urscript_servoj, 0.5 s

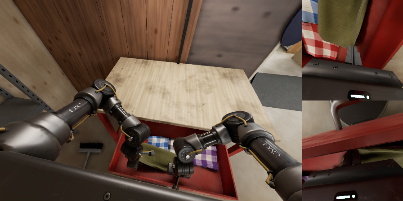R joints 60 8 -125 112 -64 -40 13, 242 -105 684, -3 0 -100, -1 100 0, 4. L joints 68 8 -124 123 -71 -38 115, 259 122 745, 0 0 -100, -100 0 0, 1. Torso joints 766. Base. Camera 125 14 1457, 63 12 -77, 18 -98 0
servoj([1.0488, 0.1349, -2.1739, 1.9460, -1.1149, -0.6898, 0.2256]) # right
rq_move(246) # right
servoj([1.1922, 0.1430, -2.1608, 2.1549, -1.2317, -0.6623, 2.0138]) # left
rq_move(253) # left
set_torso([0.766])
set_base([0.000, 0.000, 0.0000])

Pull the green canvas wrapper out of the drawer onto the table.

servoj([1.0485, 0.1321, -2.1713, 1.9427, -1.1146, -0.6858, 0.2237]) # right
rq_move(240) # right
servoj([1.1946, 0.1429, -2.1600, 2.1579, -1.2331, -0.6606, 2.0165]) # left
rq_move(255) # left
set_base([0.000, 0.000, 0.0001])
